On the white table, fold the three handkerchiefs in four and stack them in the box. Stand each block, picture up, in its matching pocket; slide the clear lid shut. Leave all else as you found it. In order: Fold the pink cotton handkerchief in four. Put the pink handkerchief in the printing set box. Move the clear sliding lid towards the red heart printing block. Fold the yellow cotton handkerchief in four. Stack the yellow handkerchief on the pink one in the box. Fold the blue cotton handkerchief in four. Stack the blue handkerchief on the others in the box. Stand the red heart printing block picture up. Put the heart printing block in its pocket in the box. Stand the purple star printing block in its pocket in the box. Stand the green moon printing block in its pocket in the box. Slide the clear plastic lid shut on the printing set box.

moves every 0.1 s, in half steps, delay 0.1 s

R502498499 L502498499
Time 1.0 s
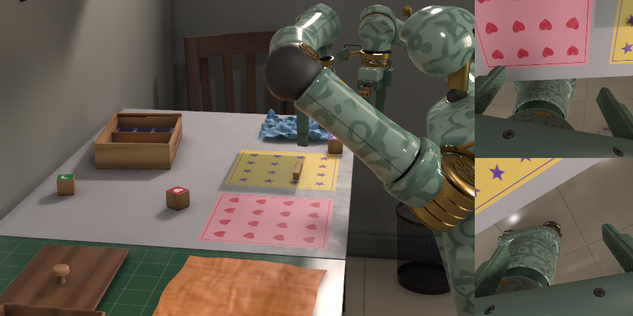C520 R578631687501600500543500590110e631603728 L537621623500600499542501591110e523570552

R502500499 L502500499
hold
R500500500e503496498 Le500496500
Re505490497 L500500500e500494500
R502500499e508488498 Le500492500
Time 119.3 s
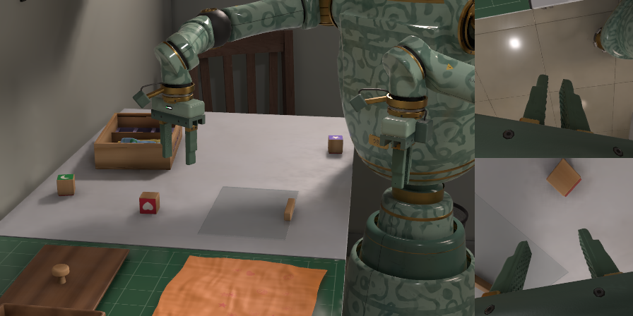C520 R470636633500600499425500566058e485579704 L572628572500600500552500586016e642591565

hold
hold
R504488523500484500500 L481506486510506513540
R507476546500470500500 L457514469523514529540
R510470575500456500500 L438520450535520542524
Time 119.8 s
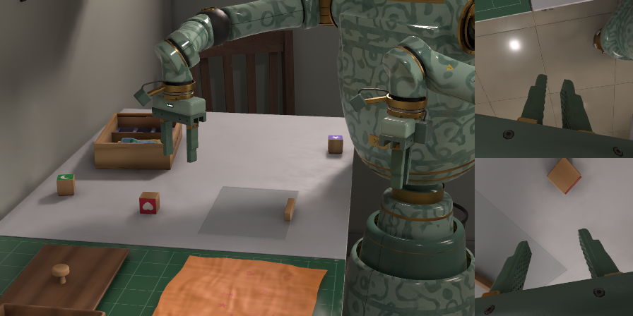C520 R470635636500600500420500560058e483579709 L570629570494600505554499584049e643596566

R515470597502448499500 L423522435541524553500e473578529
R517480612502442499500 L422524429544526558500e446574530
R518488618502438499500 L429524434542524555500e428552526
R519492620502438499500 L445516450531516543500e431526516
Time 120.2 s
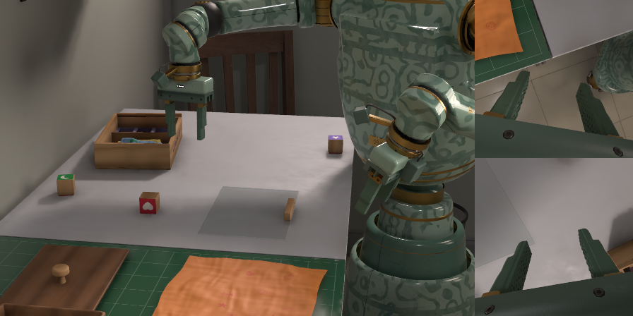C520 R472630653499600500405500531058e479578726 L556634559467588535567496574057e637607571

R520496619502440499500 L462510469521510530500
R518498614502444499500 L482506485509506516500
R515496601502448499500 L494500494
R513496577502460499500
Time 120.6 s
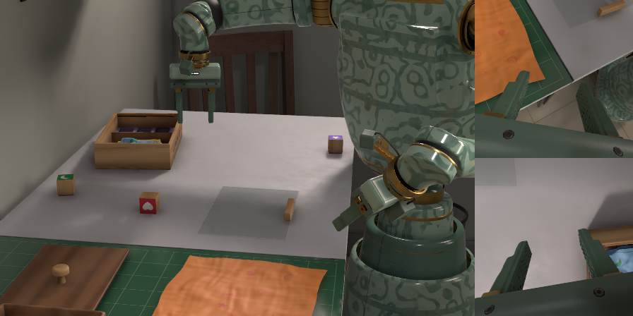C520 R476629680499600499401499484058e482579755 L548637552453571553575500567057e625610573

R509498552502474499500 L500498500500498500500
R506500527502488499500
R503500510
hold
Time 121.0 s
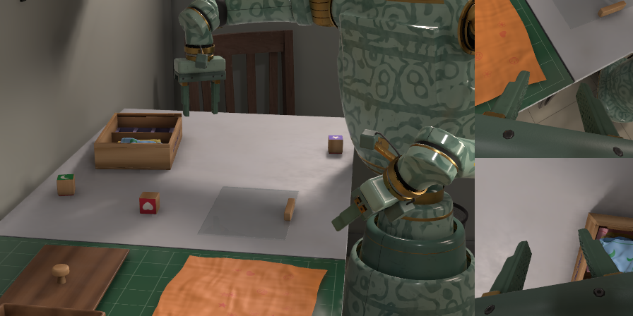C520 R478628689500600500405500468058e484578761 L548637552452571552574500567057e625610573

hold
hold
R500498500 B501501494
B502504485
